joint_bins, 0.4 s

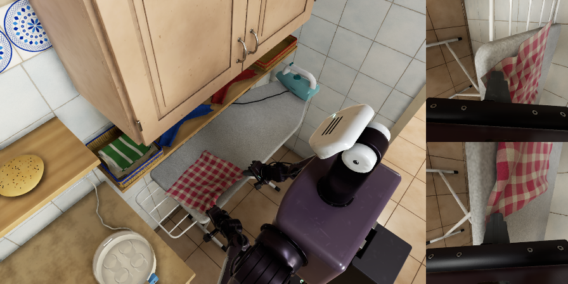R joints 1 53 -63 100 22 -29 -36, 422 -217 896, 71 11 -69, 69 10 72, 0. L joints 4 29 -70 94 36 -41 -56, 413 52 896, 70 -12 -70, 69 -12 71, 0. Torso joints 945. Base. Camera 41 399 2140, 40 -42 -81, -74 -68 -2

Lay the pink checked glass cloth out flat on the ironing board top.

126 137 131 128 125 135 135 0 130 124 128 125 128 127 127 0 128 128 128 128
